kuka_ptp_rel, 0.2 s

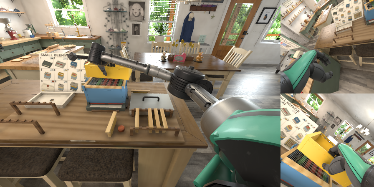R joints 86 36 -74 82 26 -83 73, 679 -243 1167, 33 -19 -92, 79 -48 38, 11, tips 16 33 124, 21 60 125, 4 57 126, -13 57 122, -26 60 109. L joints 51 110 -20 119 104 -75 22, 368 393 1272, 0 0 -100, -100 -1 0, 25, tips 15 -26 125, 24 -67 126, 7 -67 126, -10 -40 66, -21 -39 59. Torso joints 342. Base. Head -36 32. Camera 91 -52 1418, 67 -49 -56, -58 -81 2

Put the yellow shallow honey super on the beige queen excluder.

R: PTP_REL {A1 -0.30, A2 -3.81, A3 -0.85, A4 -1.90, A5 -1.37, A6 -1.33, A7 2.05}
R: GRIP(0.0)
L: PTP_REL {A1 -0.05, A2 0.00, A3 0.05, A4 0.15, A5 -0.06, A6 0.02, A7 0.15}
L: GRIP(25.5)
